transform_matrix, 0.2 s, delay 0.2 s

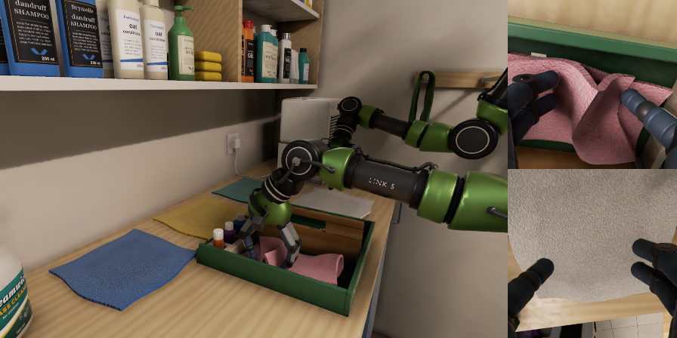R 548 -270 82, 0 1 -100, -14 -99 -1, 71, tips 0 -45 145, 12 44 147, -12 43 146. L 590 176 31, -2 0 -100, 100 4 -2, 57, tips 0 35 145, 12 -38 146, -12 -39 146. Base. Camera 371 696 386, 43 -86 -27, -89 -45 2
right matrix: 0.990 -0.141 0.001 0.548 -0.141 -0.990 0.007 -0.270 0.000 -0.007 -1.000 0.082; gripper: 0.071; thumb: 0.000 -0.045 0.145; index: 0.012 0.044 0.147; middle: -0.012 0.043 0.146
left matrix: -0.037 0.999 -0.020 0.590 0.999 0.037 -0.001 0.176 0.000 -0.020 -1.000 0.031; gripper: 0.057; thumb: 0.000 0.035 0.145; index: 0.012 -0.038 0.146; middle: -0.012 -0.039 0.146
base: 0.000 0.000 0.000

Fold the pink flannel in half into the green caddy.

right matrix: 0.990 -0.141 0.001 0.549 -0.141 -0.990 0.007 -0.270 0.000 -0.007 -1.000 0.082; gripper: 0.072; middle: -0.012 0.044 0.147
left matrix: -0.037 0.999 -0.017 0.598 0.999 0.037 -0.001 0.175 0.000 -0.017 -1.000 0.031; gripper: 0.047; thumb: 0.000 0.032 0.145; index: 0.012 -0.031 0.146; middle: -0.012 -0.032 0.146
